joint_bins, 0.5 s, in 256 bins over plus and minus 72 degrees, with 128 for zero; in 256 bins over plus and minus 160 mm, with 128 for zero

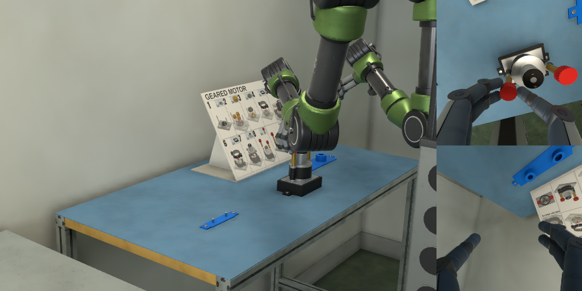R joints 25 -11 134 -51 -85 -76, 410 -499 262, 56 -47 -68, 60 80 -7, 89, tips 0 -54 145, 12 53 147, -12 53 147. L joints -41 18 92 37 -94 117, 423 -160 140, 0 1 -100, -37 -93 -1, 20, tips 0 19 144, 12 -18 146, -12 -18 146. Torso joints 740. Base. Camera -541 1368 646, 61 -74 -27, -77 -64 1

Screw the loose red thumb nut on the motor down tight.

128 128 128 128 128 128 182 128 128 128 128 128 128 128 128 128 119 120 139 82 156 205 27 128 124 127 128 133 127 128 132 127 128 128 128 128
